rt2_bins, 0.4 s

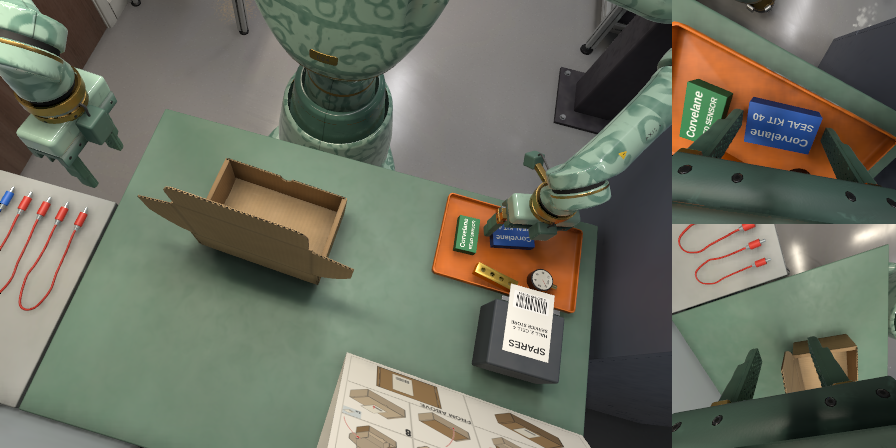R 556 -195 1014, 10 0 -100, -100 0 -10, 56. L 350 462 808, 1 -1 -100, -29 96 -1, 94. Base. Camera 741 188 1591, -34 -6 -94, -33 94 6

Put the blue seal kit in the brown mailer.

0 128 128 128 128 128 128 124 128 128 122 128 128 128 36 128 128 128
